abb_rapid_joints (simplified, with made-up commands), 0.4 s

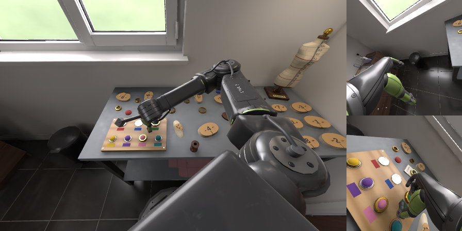R joints 88 42 -102 126 -135 86 -80, 438 -132 53, -1 0 -100, 98 -18 -1, 30, tips 16 16 107, 17 78 108, 7 43 74, -10 40 66, -21 39 59. L joints 114 76 -70 99 88 -98 22, 424 418 361, 0 0 -100, -100 0 0, 96, tips 15 12 123, 21 -106 124, 4 -106 125, -13 -107 122, -28 -104 102. Torso joints 317. Base. Head -35 49. Camera 85 -43 522, 53 -37 -76, -57 -82 0
T_ROB_R: MoveAbsJ [87.9,41.6,-101.6,125.9,-135.4,85.5,-80.1], v10, fine, tool0;
T_ROB_R: g_MoveTo 29.5;
T_ROB_R: Set_thumb [16.2,16.1,106.8];
T_ROB_R: Set_index [16.5,78.0,108.0];
T_ROB_R: Set_middle [6.7,43.3,73.7];
T_ROB_R: Set_ring [-9.7,40.0,66.1];
T_ROB_R: Set_little [-21.4,39.1,59.3];
T_ROB_L: MoveAbsJ [114.3,76.4,-70.1,99.2,88.3,-98.0,22.2], v10, fine, tool0;
T_ROB_L: g_MoveTo 96.0;
T_ROB_L: Set_thumb [15.0,12.0,123.1];
T_ROB_L: Set_index [21.1,-105.7,124.2];
T_ROB_L: Set_middle [4.0,-106.2,125.3];
T_ROB_L: Set_ring [-12.5,-106.9,121.5];
T_ROB_L: Set_little [-28.1,-104.4,102.2];
Set_torso [316.9];
Set_base [0.0,0.0,0.0];
Set_head [-35.0,49.3];

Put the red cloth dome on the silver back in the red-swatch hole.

T_ROB_R: MoveAbsJ [88.4,35.5,-100.2,103.1,-130.6,68.0,-101.9], v300, fine, tool0;
T_ROB_R: Set_thumb [15.7,15.4,107.4];
T_ROB_R: Set_middle [6.7,43.3,73.4];
T_ROB_R: Set_ring [-9.7,40.0,66.2];
T_ROB_R: Set_little [-21.2,39.1,59.0];
Set_base [-0.1,-0.1,0.0];
